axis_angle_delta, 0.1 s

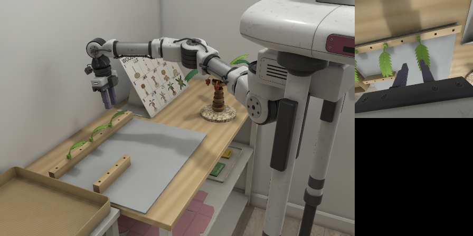R 875 53 168, -14 -4 -99, 29 -96 0, 32. Base. Camera -159 865 774, 57 -68 -46, -76 -64 -1

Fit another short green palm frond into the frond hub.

position: 0.6 4.9 -3.0; rotation: 0.02 0.19 -0.98 0.7
